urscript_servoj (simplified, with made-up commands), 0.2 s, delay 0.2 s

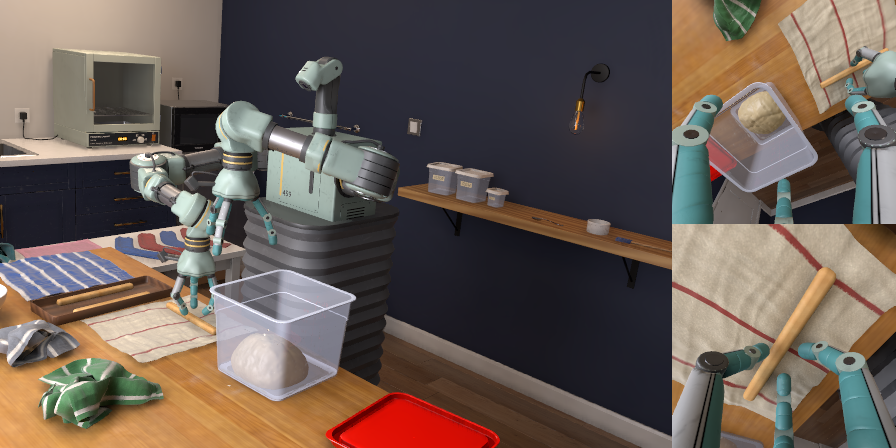R joints 83 11 -97 99 -129 100 59, 438 21 936, 0 0 -100, -100 0 0, 39, tips 0 -27 146, 24 14 147, -24 14 147. L joints 106 43 -86 98 -122 129 -79, 495 234 1173, 0 0 -100, 0 -100 0, 142, tips 0 82 147, 71 -41 147, -71 -41 147. Torso joints 436. Base. Camera 1334 1316 1579, -70 -67 -25, -70 71 9
right: servoj([1.4520, 0.1840, -1.6990, 1.7341, -2.2526, 1.7397, 1.0361])
right: rq_move(186)
right: set_thumb([0.000, -0.027, 0.146])
right: set_index([0.024, 0.014, 0.147])
right: set_middle([-0.024, 0.014, 0.147])
left: servoj([1.8543, 0.7437, -1.5052, 1.7018, -2.1370, 2.2499, -1.3866])
left: rq_move(0)
left: set_thumb([0.000, 0.082, 0.147])
left: set_index([0.071, -0.041, 0.147])
left: set_middle([-0.071, -0.041, 0.147])
set_torso([0.436])
set_base([0.000, 0.000, 0.0000])

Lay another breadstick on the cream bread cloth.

right: servoj([1.4848, 0.2026, -1.6717, 1.7495, -2.2200, 1.7613, 1.0315])
right: set_thumb([0.000, -0.028, 0.147])
right: set_index([0.023, 0.014, 0.147])
set_base([0.000, 0.000, -0.0003])
